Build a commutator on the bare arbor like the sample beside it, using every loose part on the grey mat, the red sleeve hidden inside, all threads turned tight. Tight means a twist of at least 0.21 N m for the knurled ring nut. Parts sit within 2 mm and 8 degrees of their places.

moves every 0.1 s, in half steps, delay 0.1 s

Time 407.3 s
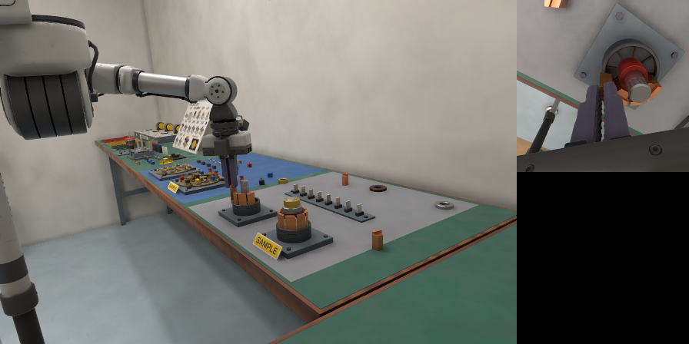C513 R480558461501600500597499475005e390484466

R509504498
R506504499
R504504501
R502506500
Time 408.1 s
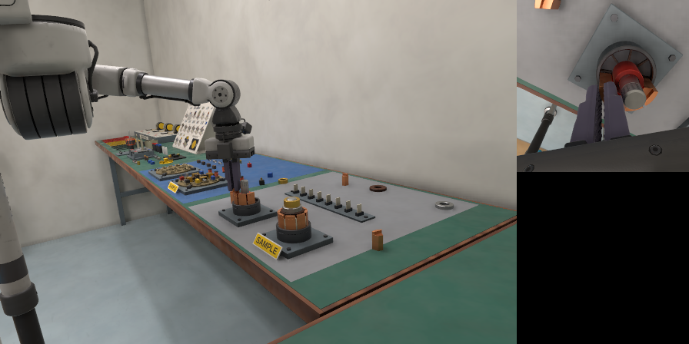C513 R481561460501600500597499475005e392485467

hold
R498502498
R498502498
hold
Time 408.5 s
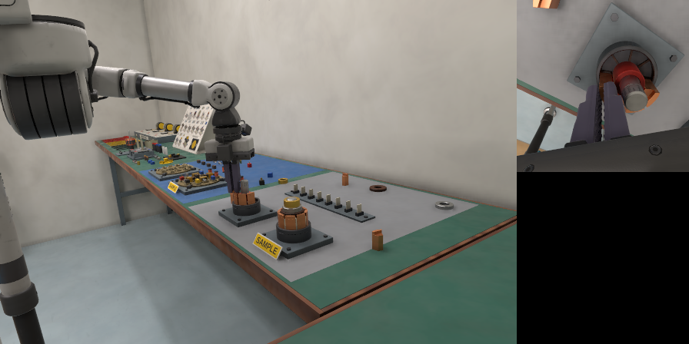C513 R481562460501600501597499475005e392485467

R500502500
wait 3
R500500500500500500510
R502500500500500500504
R502498500
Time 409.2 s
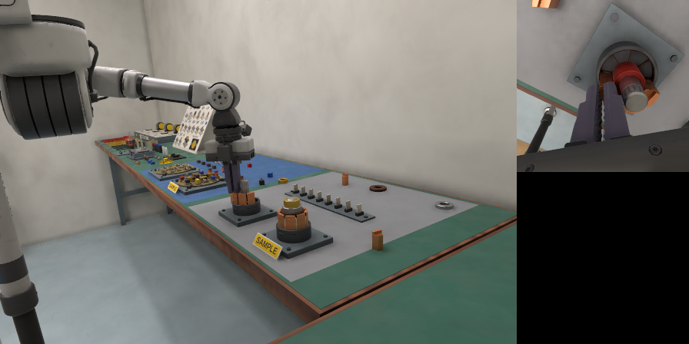C513 R481562460501600500597499475005e392486467

R500484500
R504466499
R504452499
R504446501500500500512
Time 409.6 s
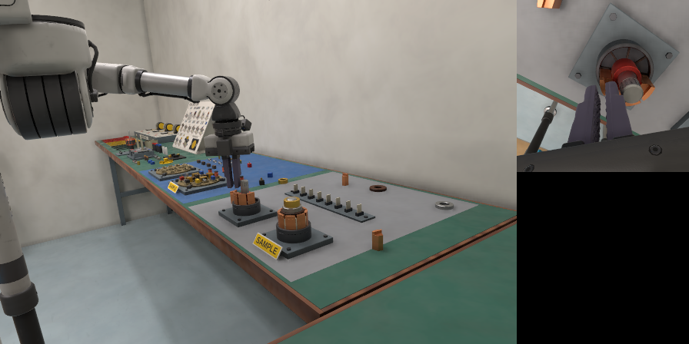C513 R481557460501600500597499475008e392484466

R525448498500504500500
R552460493500508500500
R587490490500514502500
R612520488500518502500
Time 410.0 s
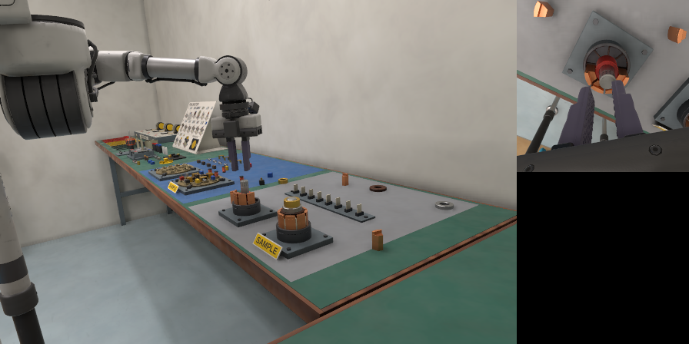C513 R489548459501600500596499471020e397479467

R614546486500520500500e621536526
R602560486500518498500
R571560491500512498500
R542554495500506500500
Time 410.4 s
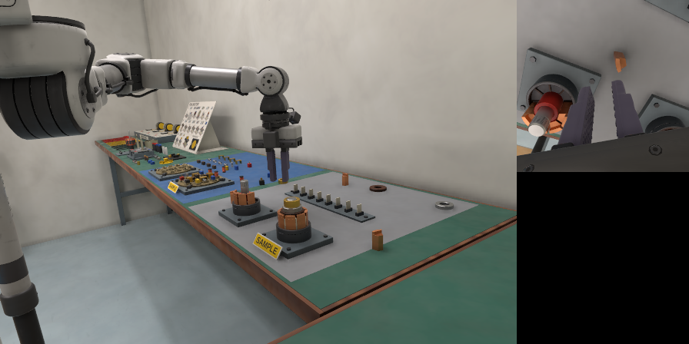C513 R512558456500600500591500458020e422484472

R516544499
R504532499500502498500
R500516500
R500506500
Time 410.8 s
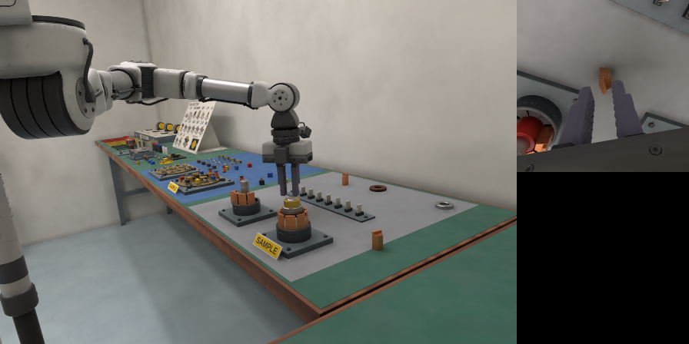C513 R515566456500600500590499456020e428490473

hold
hold
R500506502
R500512502
R500516500
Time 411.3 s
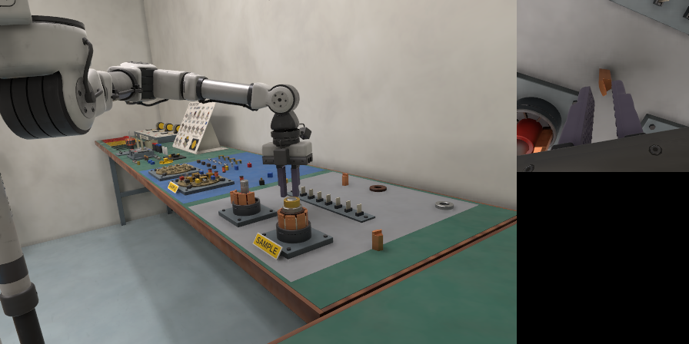C513 R515567456501600500590499456020e428490473

R500514500500498500480
R500510500
hold
hold
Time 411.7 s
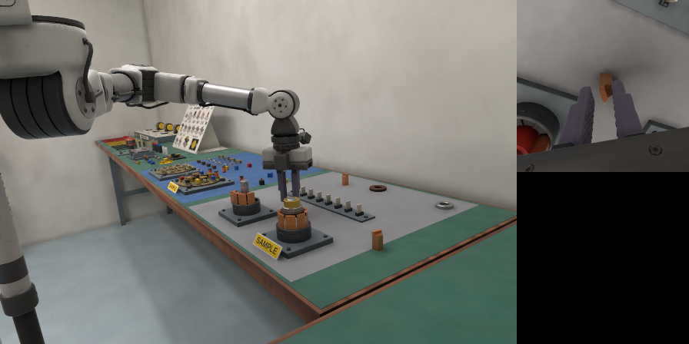C513 R515570456501600500590499457010e428492473

hold
hold
R500498500
R500492500
R498482500500502500500
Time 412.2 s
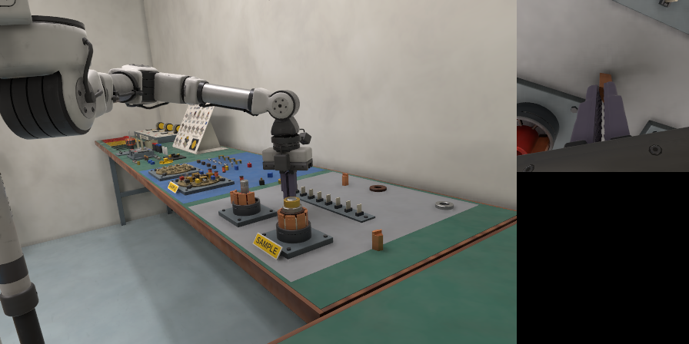C513 R515569456501600500590499457005e428492473

R496462501500504500500
R489442504500508500500
R470420511500520500500
R450406515500530500500
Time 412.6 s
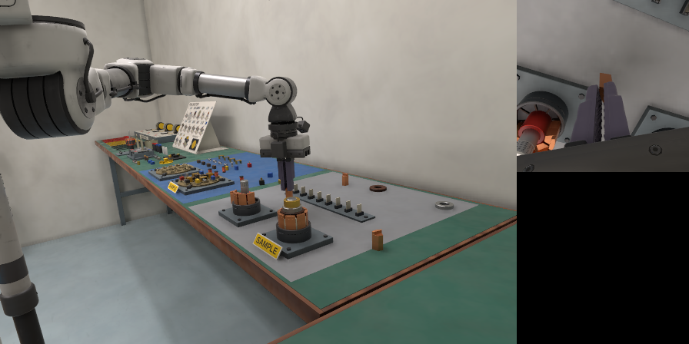C513 R513560456501600500588499453005e426488473

R431408522500538500500
R418422526500544500500e409476485
R409454528500544502500
R407488528498540502500
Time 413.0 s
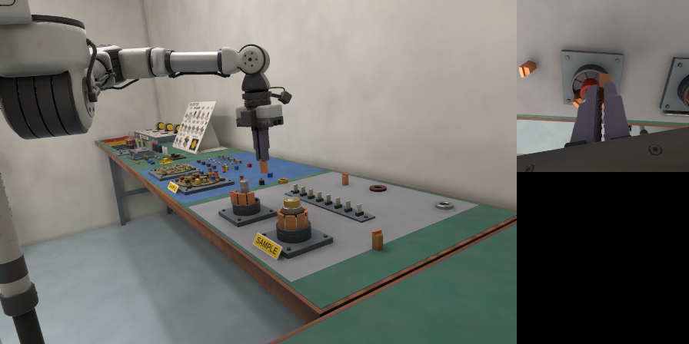C513 R498542462502600500571499429005e410479470

R427532523498532502500
R452564516500526500500
R476570508500518500500
R489558502500510500500
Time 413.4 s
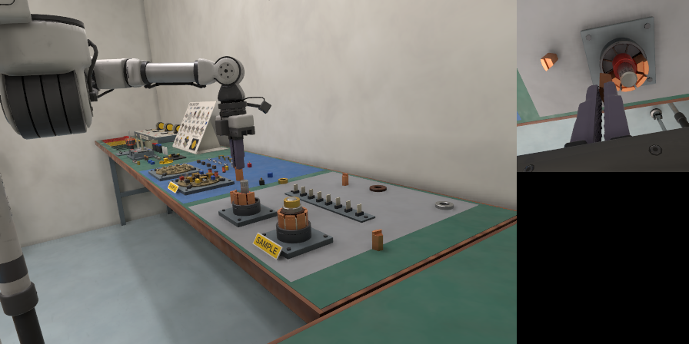C513 R484550466501600500553499415005e395484467

R496542501
R500530500
R502516498
hold
